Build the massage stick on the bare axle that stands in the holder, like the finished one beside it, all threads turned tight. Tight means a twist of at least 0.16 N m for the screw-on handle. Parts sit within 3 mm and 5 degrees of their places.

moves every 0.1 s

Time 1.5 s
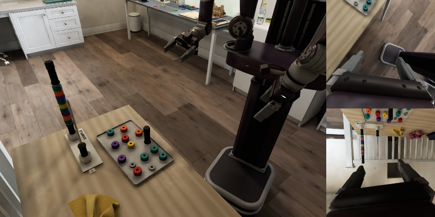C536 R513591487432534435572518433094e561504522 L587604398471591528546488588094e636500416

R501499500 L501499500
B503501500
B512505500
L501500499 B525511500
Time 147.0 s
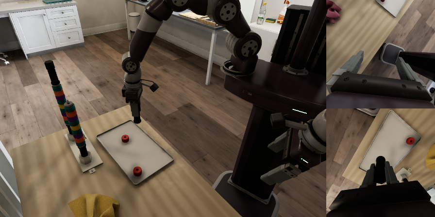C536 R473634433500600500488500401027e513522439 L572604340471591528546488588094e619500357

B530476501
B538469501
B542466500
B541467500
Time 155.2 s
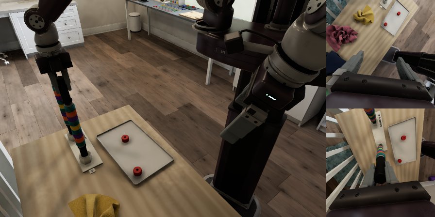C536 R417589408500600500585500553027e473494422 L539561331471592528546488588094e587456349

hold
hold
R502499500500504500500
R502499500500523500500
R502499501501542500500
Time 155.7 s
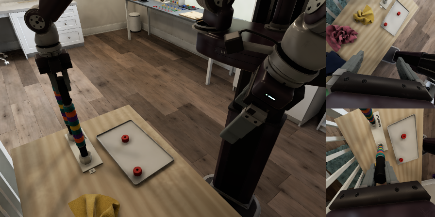C536 R417589408499600500591501541027e473494422 L539561331471592528546488588094e587456349

R502500501501552499500
R502501501501554499500
R503501500501553499500
R503501500501553499500
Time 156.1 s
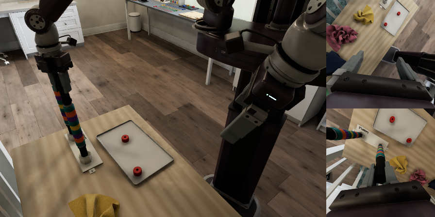C536 R417589408499600500593501464027e473494422 L539561331471592528546488588094e587456349

R503501500501553499500
R503501501501553499500
R503500501501553499500
R503500501501554499500
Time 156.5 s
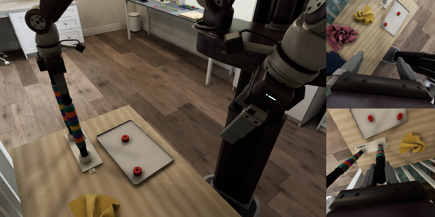C536 R417589408499600500549501413027e473494422 L539561331471592528546488588094e587456349

R503500500500554498500
R503500500500554498500
R503500500500554498500
R503500500500554499500
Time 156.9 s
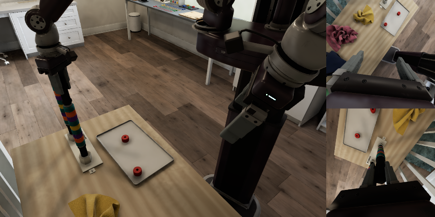C536 R416590408499600500461500408027e473494422 L539561331471592528546488588094e587456349

R503500500500553499500
R503500500500554499500
R503500500500554499500
R502500500500554499500
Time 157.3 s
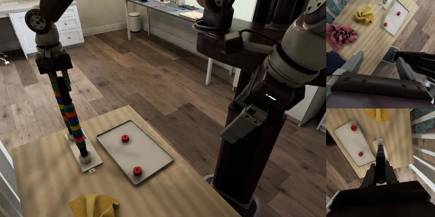C536 R417590408499600500411499455027e473494422 L539561331471592528546488588094e587456349

R502500500500553499500
R502500500500553499500
R502500500500554499500
R503501500500554499500
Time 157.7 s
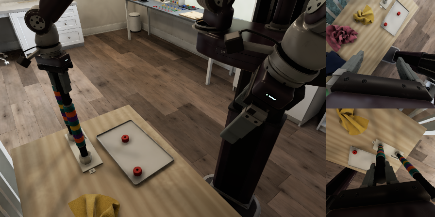C536 R417590408499600501409499542027e473494422 L539561331471592528546488588094e587456349

R503501500500554499500
R502500500500550499500
R502500500500531499500
R502500500500511499500
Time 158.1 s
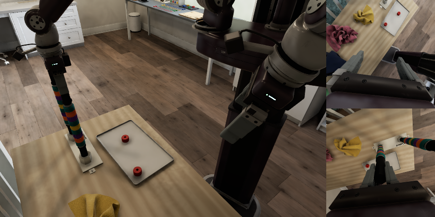C536 R417590408499600500454499589027e473494422 L539561331471592528546488588094e587456349

hold
hold
R502500500499500499510
hold
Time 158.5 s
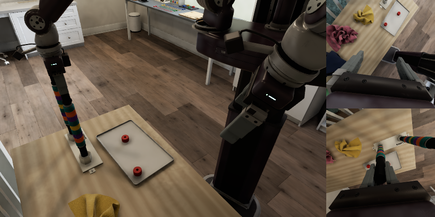C536 R417590408500600500456500590037e473495422 L539561331471592528546488588094e587456349

R502500500
hold
R502498500500496500500
R502498500500477501500
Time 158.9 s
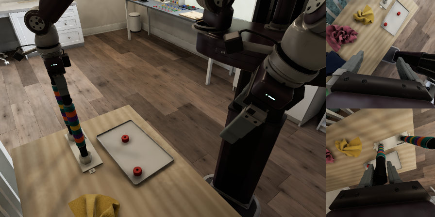C536 R417590408500600500456501590037e473495422 L538561331471592528546488588094e587456349

R502498500500457501500
R502499500499448500500
R501499500499446500500
R501499501499447500500
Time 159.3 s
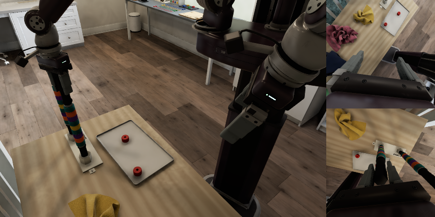C536 R417590408500600500407500538037e473495422 L539561331471592528546488588094e587456349

R502499501499446500500
R502499500499446500500
R502498500499447500500
R502498500499446500500
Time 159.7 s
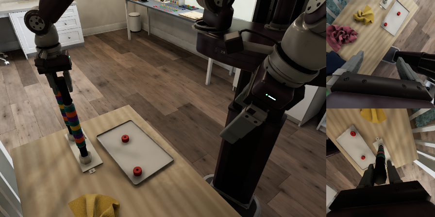C536 R417590408500600500408500460037e473495422 L539561331471592528546488588094e587456349

R502499500499446500500
R502499500499446500500
R502499501499446501500
R502498501499446501500
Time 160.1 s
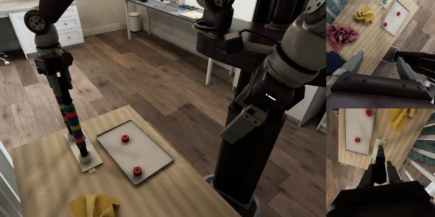C536 R417590408500600500466500406037e473495422 L539561331471592528546488588094e587456349

R502498500500447500500
R501498500500447500500
R502499500499447500500
R502499500499446500500
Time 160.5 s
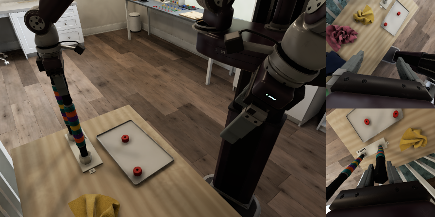C536 R417590408500600500544500410037e473495422 L539561331471592528546488588094e587456349

R502499500499446500500
R502498500499446500500
R501498501499447501500
R501498501499447501500
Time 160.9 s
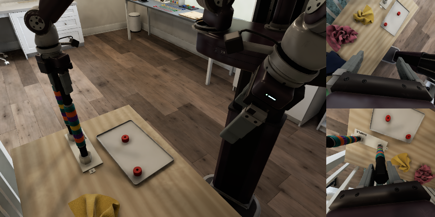C536 R417590408500600500595500470037e473495422 L539561331471592528546488588094e587456349

R502499500499446500500
R502499500500446500500
R501499500499446501500
R501498500499447501500
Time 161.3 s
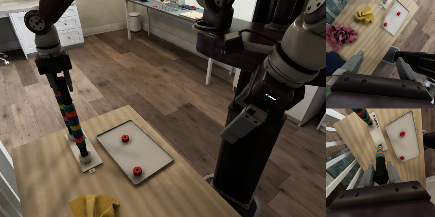C536 R417590408500600500588500548037e473495422 L539561331471592528546488588094e587456349

R502498500499450500500
R502499500500469500500
R502499501500489500500
hold
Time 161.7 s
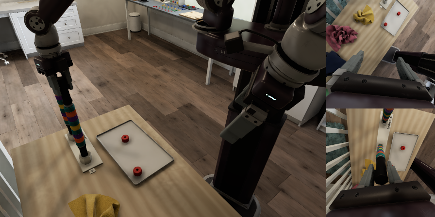C536 R417590408500600500556500583037e473495422 L539561331471592528546488588094e587456349

R502498500500500500463
hold
hold
hold
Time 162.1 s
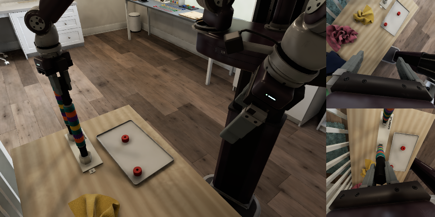C536 R417590408500600500555500583027e473495422 L539561331471592528546488588094e587456349

R502499500500504500500
R502499500500522500500
R502499501500542500500
R502499501501552500500
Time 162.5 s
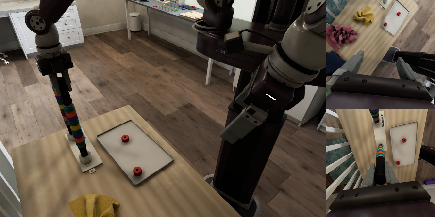C536 R417590408499600500585501553027e473495422 L539561331471592528546488588094e587456349

R502499500501554499500
R502499500501553499500
R502499501501553499500
R502499501501553499500
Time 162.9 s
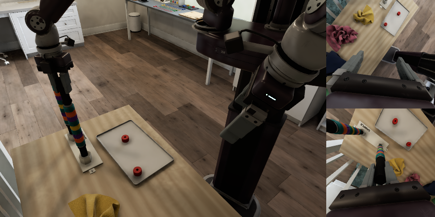C536 R417590408499600499597501476027e473495422 L539561331471592528546488588094e587456349

R502499501501554499500
R502499500501554499500
R503499500501554499500
R503499501501553499500
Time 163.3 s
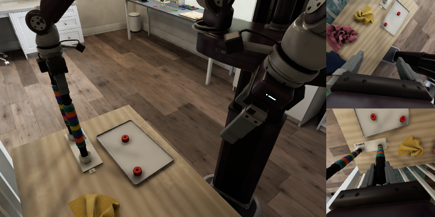C536 R417590408498600500550500413027e473495422 L539561331471592528546488588094e587456349

R503499501501553498500
R503499500501554498500
R503499500501554498500
R503499500500553499500
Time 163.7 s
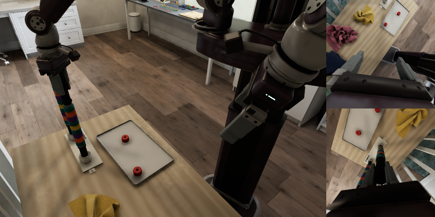C536 R417590408499600500473500404027e473495422 L539561331471592528546488588094e587456349

R503499501500554499500
R502499500500554499500
R502499500500554499500
R502499500500554499500
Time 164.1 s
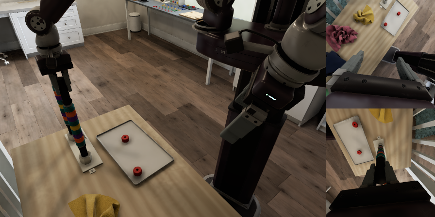C536 R417590408499600500412499453027e473495422 L539561331471592528546488588094e587456349

R502499500500554499500
R502499500500554499500
R502499500500554499500
R503499500500554499500
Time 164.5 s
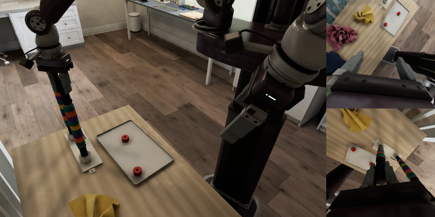C536 R416590408499600500405499531027e473495422 L539561331471592528546488588094e587456349

R503499500500554499500
R502499500500554499500
R502499500500550499500
R502499500500531499500
